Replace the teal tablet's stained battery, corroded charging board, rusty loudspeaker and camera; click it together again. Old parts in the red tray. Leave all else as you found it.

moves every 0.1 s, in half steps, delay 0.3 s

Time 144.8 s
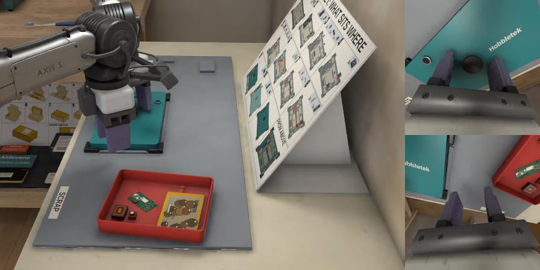C532 R464612423500600500548500412040e408566363 L465621463511599488424500434060e427569543

R495462447 L496480516501490502500e498486510
R494460451 L494472533501480504500
R495470462 L491472551502470507500
R497484481500500500500 L488470571503458511500
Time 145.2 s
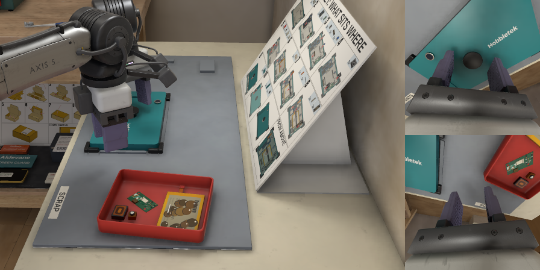C532 R463607415500600500548500412040e405562356 L465618464511599488426500433060e426566545

R500496494 L483468584503448511500
L483468593503444511500
L483468593505444512500
L484470587506448510500e464478553
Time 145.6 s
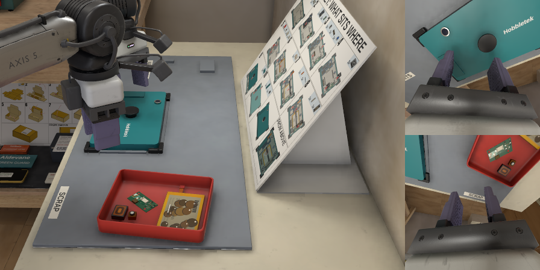C532 R462602408500600500548500412040e403561352 L463611476508599492445497416060e422563555

L485472577506452508500
L488480563506462508500
L491486545505474505500
L497492522501486502500
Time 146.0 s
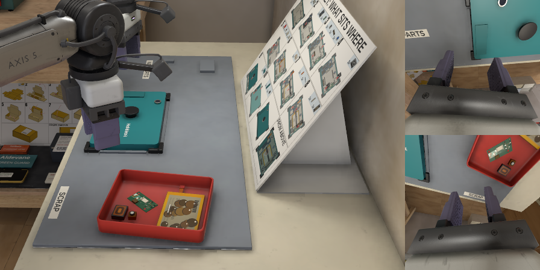C532 R462602408500600500548500412040e403560352 L459604495503600497483498402060e414559567

L499498506
L500500500
hold
hold
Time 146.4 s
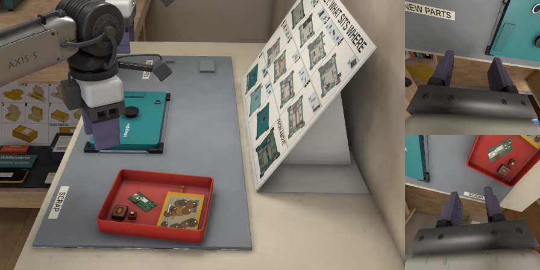C532 R462602409500600500548500412040e404560352 L458602504500600500500500400060e411558570

hold
hold
hold
hold
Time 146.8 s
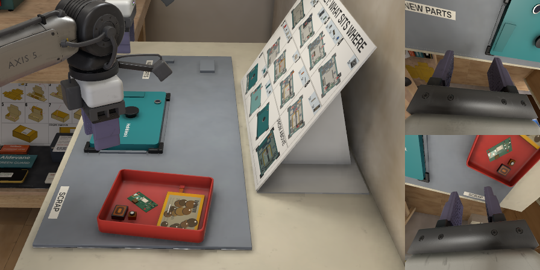C532 R462602409500600500548500412040e404560352 L458602504500600500499500400060e411558570

hold
hold
hold
hold
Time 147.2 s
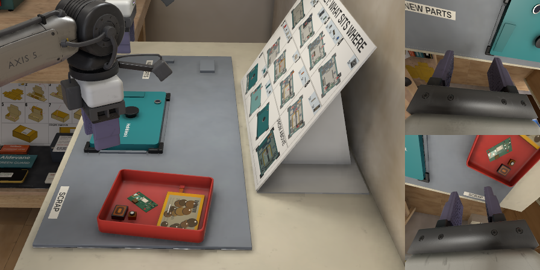C532 R462602408500600500548500412040e404560352 L458602504500600500499500400060e411558570

done
